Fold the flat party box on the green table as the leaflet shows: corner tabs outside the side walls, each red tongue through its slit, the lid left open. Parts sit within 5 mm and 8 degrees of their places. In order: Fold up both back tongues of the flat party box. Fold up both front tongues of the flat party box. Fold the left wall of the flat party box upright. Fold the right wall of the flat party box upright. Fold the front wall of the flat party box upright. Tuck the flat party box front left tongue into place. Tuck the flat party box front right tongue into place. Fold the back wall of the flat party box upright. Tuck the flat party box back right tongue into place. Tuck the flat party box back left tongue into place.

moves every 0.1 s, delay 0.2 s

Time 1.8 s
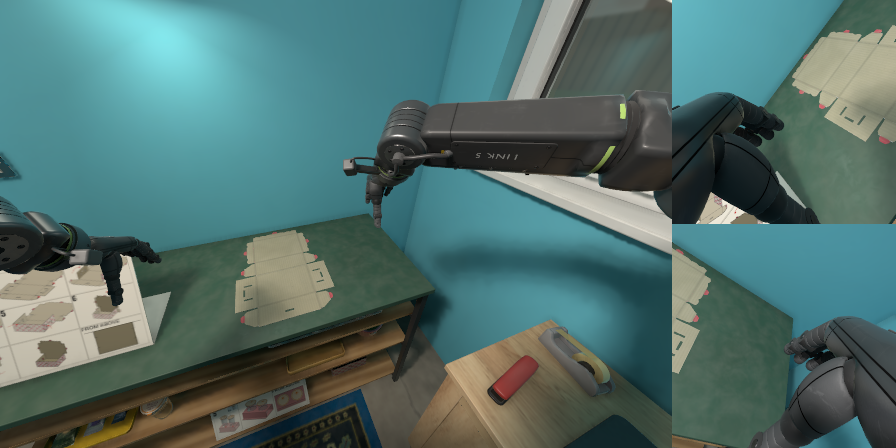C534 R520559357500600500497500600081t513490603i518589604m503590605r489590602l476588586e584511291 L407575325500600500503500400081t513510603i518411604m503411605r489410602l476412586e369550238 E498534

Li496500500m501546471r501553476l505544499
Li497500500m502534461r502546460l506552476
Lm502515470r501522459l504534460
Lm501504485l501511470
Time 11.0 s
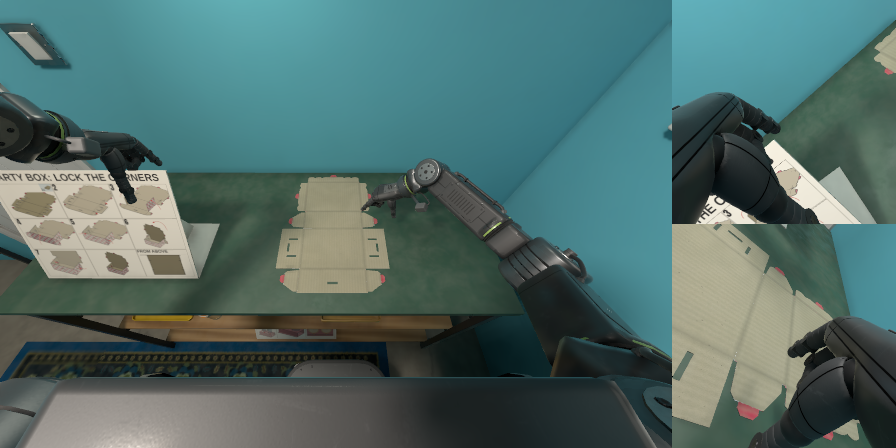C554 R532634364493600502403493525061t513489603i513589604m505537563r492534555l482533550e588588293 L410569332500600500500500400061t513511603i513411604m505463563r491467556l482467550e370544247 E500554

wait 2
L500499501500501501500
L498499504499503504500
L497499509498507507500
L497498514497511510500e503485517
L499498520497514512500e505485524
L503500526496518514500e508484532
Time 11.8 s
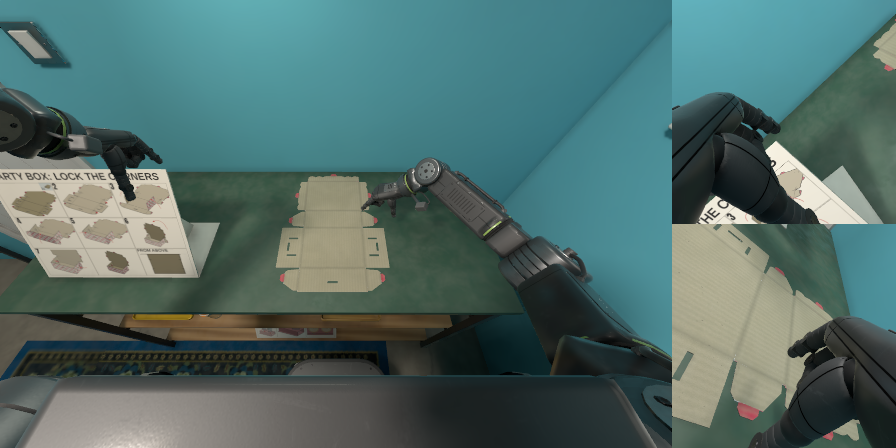C554 R532634364493600502403493525061t513489603i513589604m505537563r492534555l482533550e588588293 L409569334496600499496498400061t513511603i513411604m505463563r491467556l482467550e370542249 E500554

L509504532496523515500e511486539
L517509538496527515500e515492547
L527516542495531513500e519499553
L537525544495534509500e523510557
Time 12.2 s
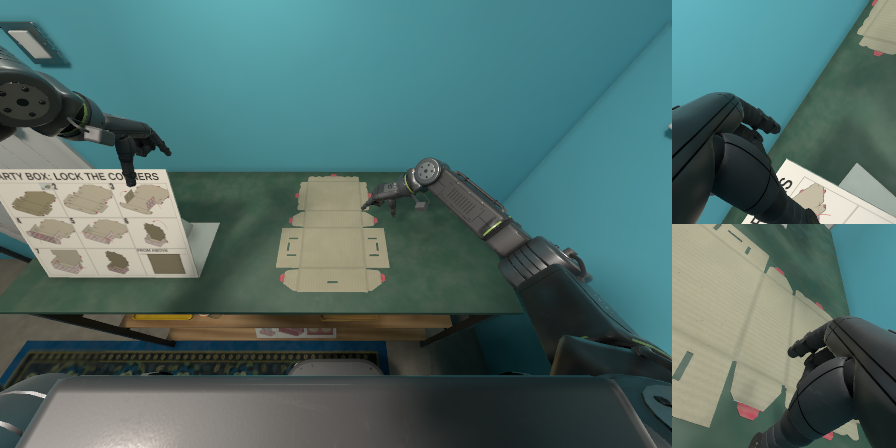C554 R532634364494600502403493525061t513489603i513589604m505537563r492534555l482533550e588588293 L409569344478598496473490404061t513511603i513411604m505463563r491467556l482467550e374536263 E500554

L547535543495536505500e527521558
L554545540495536501500e530536556
Re499499501 L559555535496536497500e533547551
L561563527496534492500e536557544
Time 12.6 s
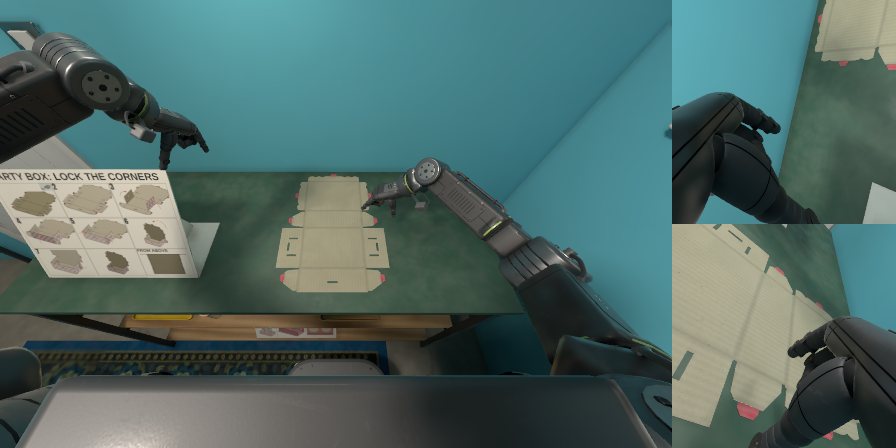C554 R532634364494600502403493525061t513489603i513589604m505537563r492534555l482533550e588588293 L419577357468595500444481419061t513511603i513411604m505463563r491467556l482467550e380538277 E500554

L560569519496531489500e537562534
L557572510496526486500e537567523
L552573502497522484500e536567513
L545571495497517483500e533564504
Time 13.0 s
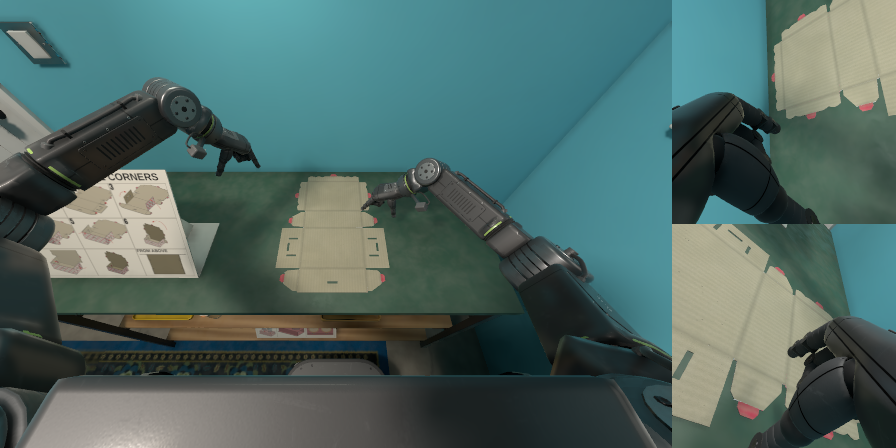C554 R532634364493600502403493525061t513489603i513589604m505537563r492534555l482533550e588588292 L442600369477597505413482453061t513511603i513411604m505463563r491467556l482467550e394561294 E500554

L538565490497513484500e530557497
L531557488498509486500e527549493
L524547487498506489500e522539492
L517535488499504492500e517529493
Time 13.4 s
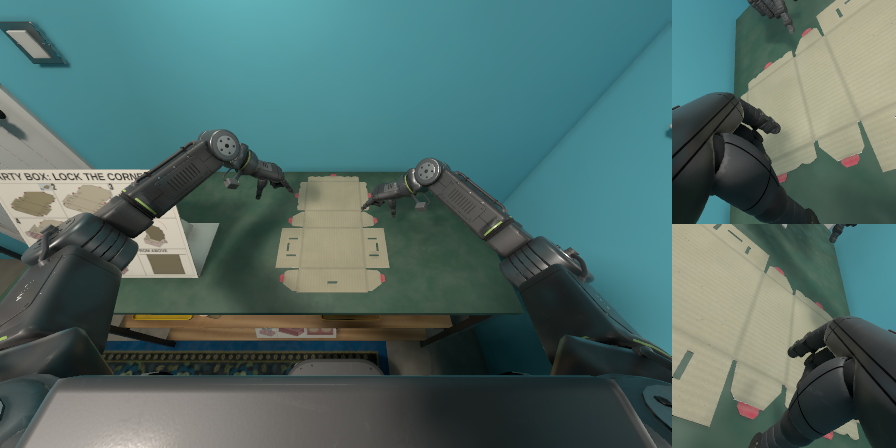C554 R532634364493600502403493525061t513489603i513589604m505537563r492534555l482533550e588587292 L457623367497600504404498472061t513511603i513411604m505463563r491467556l482467550e405580295 E500554

L510522492499502495500
hold
hold
hold
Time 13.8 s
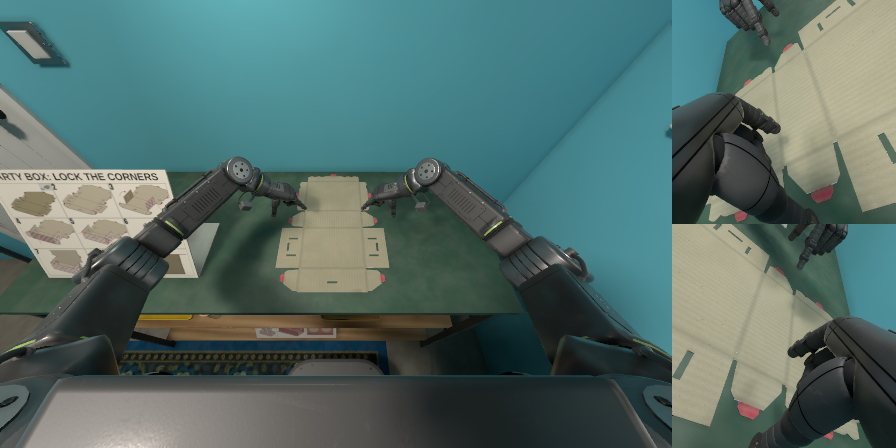C554 R532634364493600502403493525061t513489603i513589604m505537563r492534555l482533550e588588292 L463634364506600502403506476061t513511603i513411604m505463563r491467556l482467550e408588293 E500554

hold
hold
hold
L500498498
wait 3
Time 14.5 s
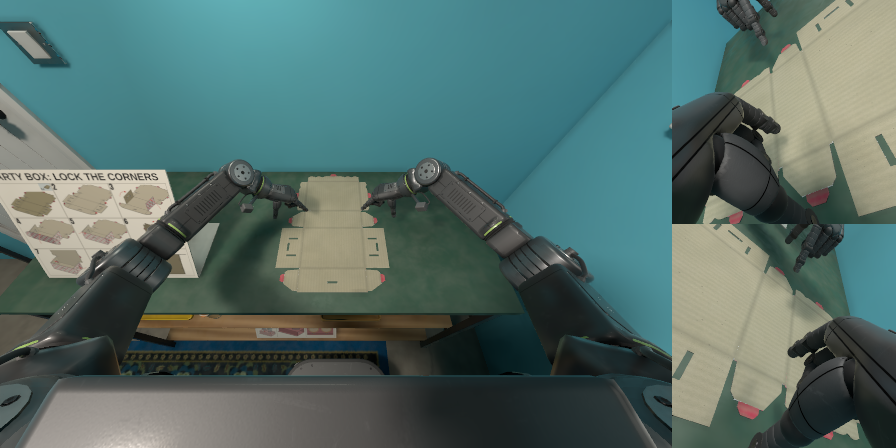C554 R532634364493600502403493525061t513489603i513589604m505537563r492534555l482533550e588588292 L463635364506600501403506476061t513511603i513411604m505463563r491467556l482467550e408588292 E500554

R500502499t500503501i500497501 L501501499t500497501i500503501
R500505500500499500500t500508501i500492501 L501504499500501499500t500492501i500508500
R499507500t500511497i500489496 L502507500t500489497i500512494
R499509500500499500500t500512492i500488490 L502508501500502500500t500488492i500512490
R499510500500498500500t500511487i500489487 L503509501t500489487i500511487
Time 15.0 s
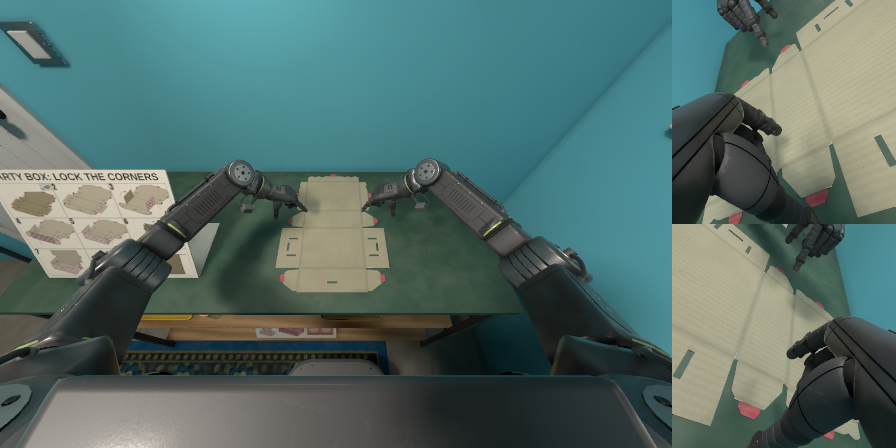C554 R532635364493600502403493524052t513495605i513582605m505537563r492534555l482533550e587588293 L464636364507600501403507477052t513505605i513418605m505463563r491467556l482467550e409589292 E500554

R499511500t500510489i500490491 L503509501t500490489i500510492
R500511500500498500500t501511494i501490496 L503510501500502500500t500489493i500510496
R499511500t501510497i501490499 L503510501t501490497i501510499
R499512501500498500500i501495500 L504510501500502500500t501491499i501505500
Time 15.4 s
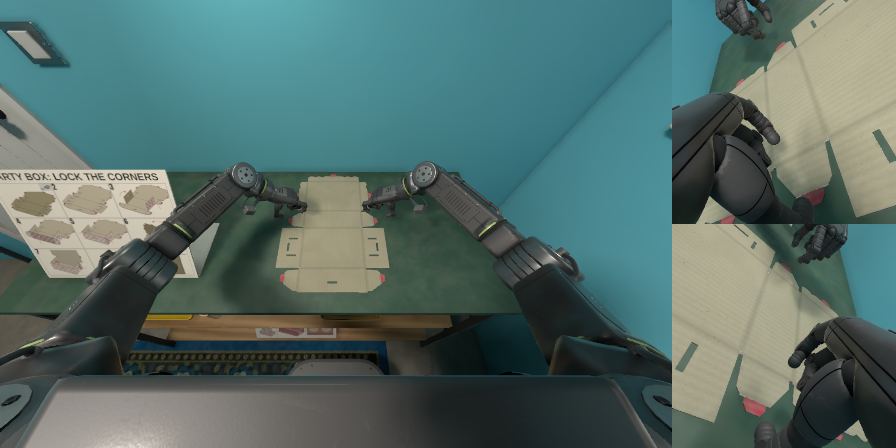C554 R532639365493600502403493522029t513510592i513567592m505537563r492534555l482533550e585589293 L464639365507600501403507478029t513490592i513434592m505463563r491467556l482467550e412590293 E500554

R499512501500498500500t500502500i500495500 L504510501501502500500t500498500i500504500
R499511501i500497500 L503510501i500502500
R499510500500498500500t499500500 L503510501t500501500
R499509500t500503500 L502509501500501500500t501497500
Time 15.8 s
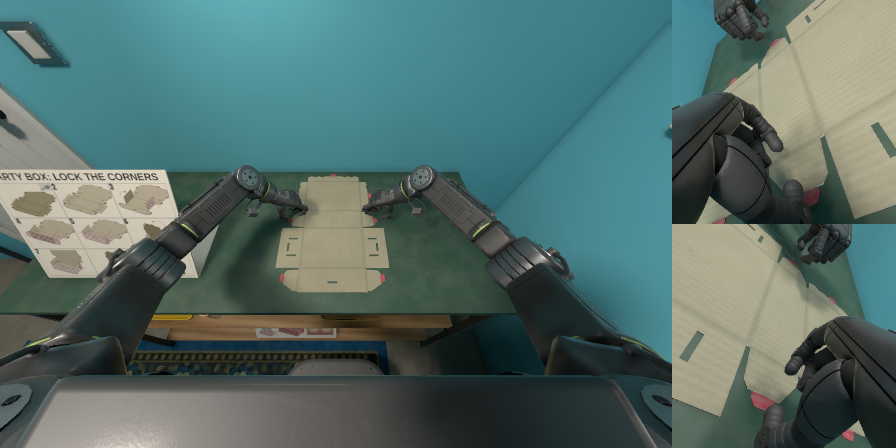C554 R532643365493600501402493520018t514518591i514559592m505537563r492534555l482533550e583590294 L466643365507600501402507481017t514482590i514442591m505463563r491467556l482467550e415591294 E500554

R500508500t500502500i500499500 L502507501500502500500t500498500
R500507500501499500500t501504499i501495498m500500499l501500499 L502506500t500496499i501505498m500500499r500499499
R500506500t501502500i500499500m501500500l501500500 L502504500t500499500i500501500m500501500r500499500
Rt500503499i500498499 Lt500497499i500503499
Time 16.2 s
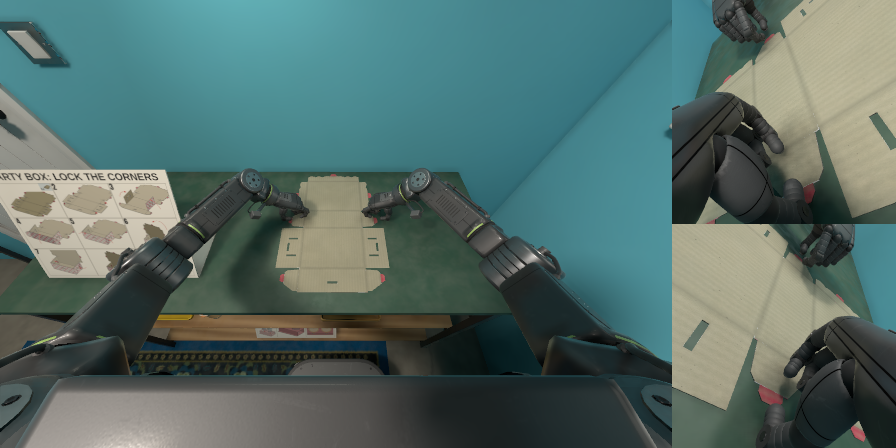C554 R532646366493600501402493519015t513519591i514557592m505537563r492534555l482533550e581591294 L466646366507600501402507482015t514480590i514443591m505463563r491467556l482467550e417591295 E500554

Rt500501500i499502501 Lt500499500i499498501m500500501
Rm499500500 L500500499i500498501m500499500
Rm499500500 Lt500501501
Ri500501500
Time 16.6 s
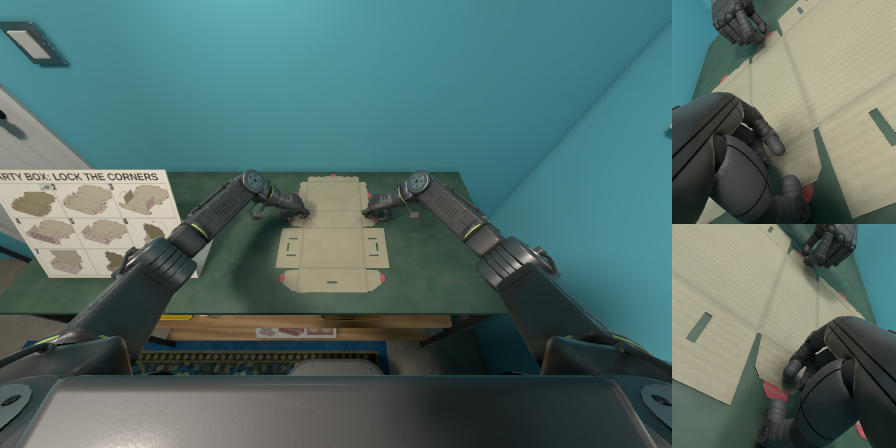C554 R532648366493600502402493518011t514522590i515555591m506537562r492534555l482533550e580591295 L467648366507600501402507483010t514478590i515445591m505464563r491466556l482467550e418591295 E500554

hold
R500500499499500498500 L500500499500500502500
R500502499499500496500 L501502499499500504500
R500504499499500494500 L502504499499500506500
R500505499499500493500 L502505499499500506500
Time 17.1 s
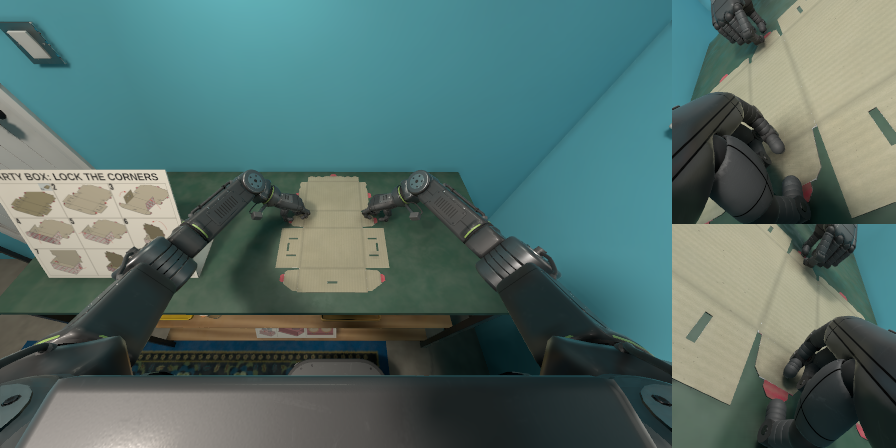C554 R532648366493600501402493518012t514522590i514557592m505537562r492534555l482533550e580591295 L467648366507600501402507483013t514478591i515443592m505463563r491466556l482467550e418591296 E500554

R500505499 L502505499499500505500
hold
L501504499500500502500
Ri499501502 Li499499501
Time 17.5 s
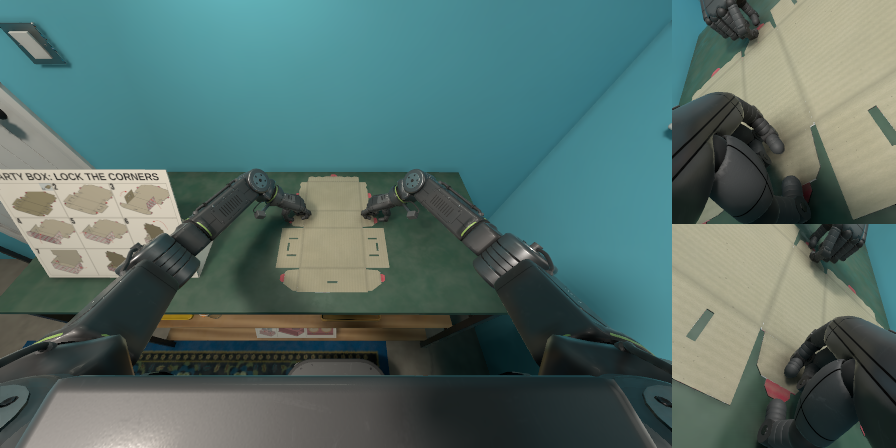C554 R532649367500600500402500518012t514522590i515557590m505537562r492534555l482533550e578590297 L467649367500600500401500483012t514478590i515444591m505463563r491466556l482467550e420590298 E500554

Ri499501503 Lt501500501
Li499498502
hold
R501502499500500503500i499501504 L500503499500500498500
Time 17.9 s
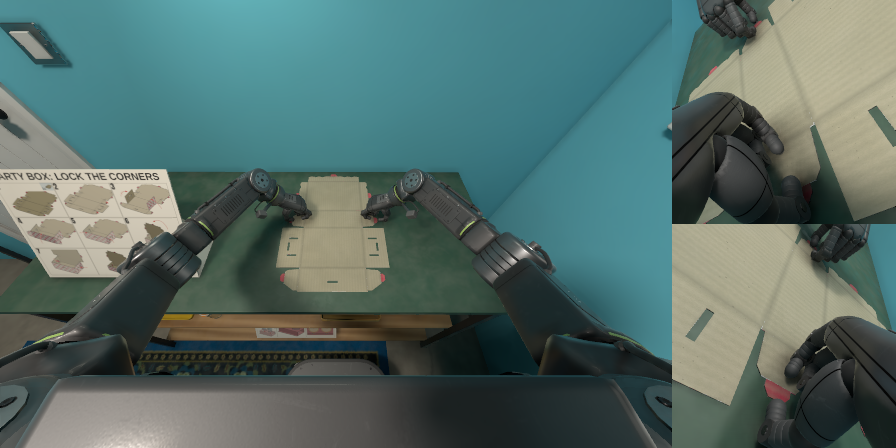C554 R532649367500600500402500518012t514522590i515556590m505537562r492534555l482533550e578590297 L467649367499600500401499483012t514478590i514444590m505463563r491466556l482467550e420590298 E500554

R501501499501500506500i499502504 L500502499500500496500
R499501498 L500503499500500495500i499498503
R497502499
R495502499 Li499497502
R494502499i499504502
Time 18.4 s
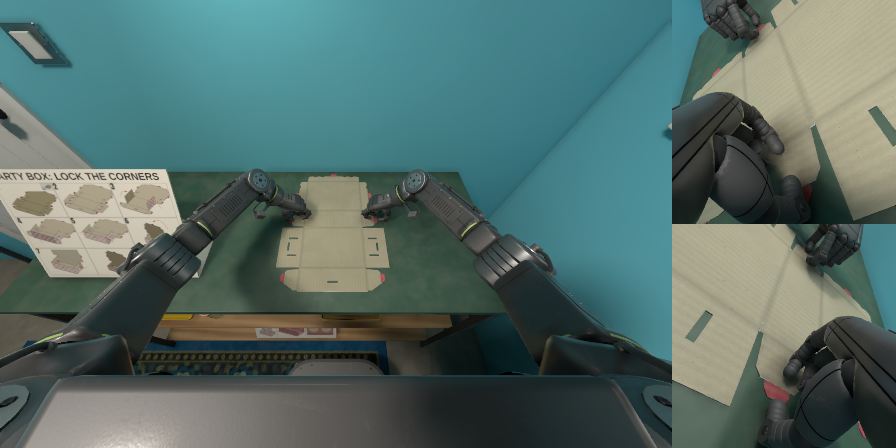C554 R531649367496600501402495518012t514522590i514556592m505537562r492534555l482533550e579591296 L467649367502600500401502483012t514478590i514444591m505463563r491466556l482467550e420591298 E500554

R494502499500500498500
R495503499499500497500 Li499496502
R496503499499500493500i499506503
R497503499498500490500
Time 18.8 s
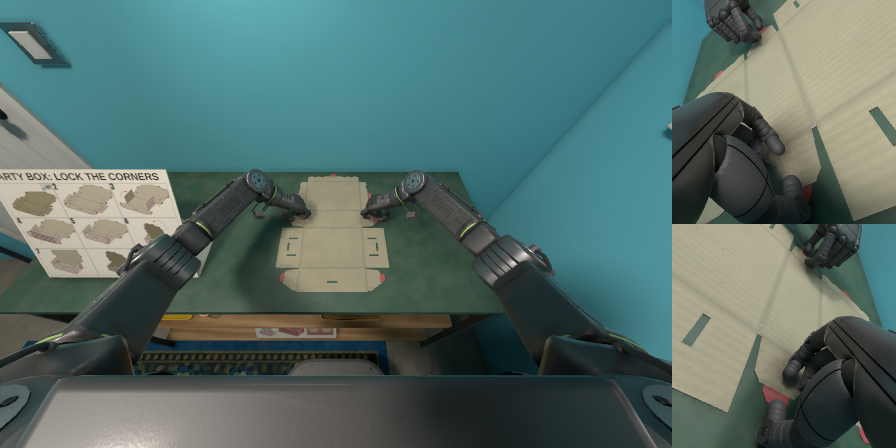C554 R530649367495600501402495518012t514521591i514555592m505537562r492534555l482533550e578591296 L467649367504600500401504483012t514478590i514444592m505463563r491466556l482467550e420591297 E500554

R497502499498500488500 Lt501500501
R497502499497500487500t501501499i499507503
R497502498497500487500 Li499496501
R496502498498500487500t501502499i499508503
